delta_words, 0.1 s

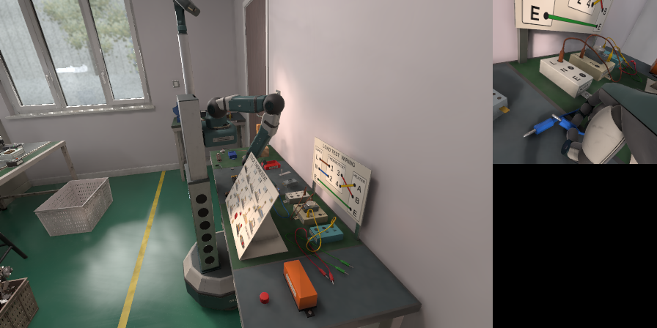R 135 692 1131, 36 91 19, 49 -2 -87, 0, tips 17 35 106, 19 55 108, 7 44 67. Base. Camera 1491, -2 40 92, 100 4 0

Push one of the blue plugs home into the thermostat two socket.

R right 8 down 1 away 2 tipaway 5 cw 9 tipright 10 close 1t501502499i501495498m500500500
